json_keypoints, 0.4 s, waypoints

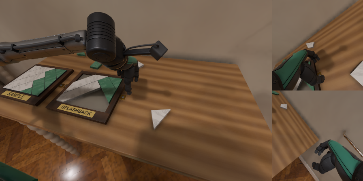R 498 -335 175, 0 0 -100, 94 35 0, 32, tips 15 24 124, 24 70 126, 6 71 126, -10 40 66, -22 39 60. L 453 144 69, -5 0 -100, -99 -9 5, 55, tips 15 -12 124, 24 -82 125, 6 -81 126, -10 -40 66, -22 -39 59. Base. Head 17 34. Camera 180 26 351, 64 24 -73, 29 -96 -6
{"right": {"points": [498.4, -335.5, 295.4, 474.3, -344.1, 175.3, 522.7, -326.1, 175.4], "thumb": [14.7, 23.6, 124.4], "index": [23.6, 69.9, 125.8], "middle": [6.2, 70.5, 125.7], "ring": [-10.0, 40.5, 66.2], "little": [-21.6, 38.8, 60.1]}, "left": {"points": [459.3, 144.1, 189.1, 415.4, 140.5, 71.4, 489.9, 147.2, 67.3], "thumb": [14.9, -11.9, 124.1], "index": [23.8, -82.1, 125.4], "middle": [5.9, -81.5, 125.5], "ring": [-10.2, -40.3, 66.1], "little": [-21.6, -39.0, 59.4]}, "base": [0.0, 0.0, 0.000], "head": [0.299, 0.602]}

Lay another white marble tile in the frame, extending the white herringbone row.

{"right": {"points": [498.2, -335.5, 295.2, 474.0, -344.5, 175.2, 522.6, -326.2, 175.2], "thumb": [14.6, 23.3, 124.4], "index": [23.5, 70.2, 126.0], "middle": [6.1, 70.6, 125.7], "ring": [-10.0, 40.5, 66.3], "little": [-21.4, 38.8, 60.2]}, "left": {"points": [420.5, 86.5, 188.7, 387.6, 62.8, 69.7, 447.9, 107.4, 67.8], "thumb": [14.9, -11.7, 124.1], "ring": [-10.2, -40.2, 66.2], "little": [-21.0, -39.1, 59.2]}, "base": [-0.1, 0.2, 0.000], "head": [0.289, 0.602]}
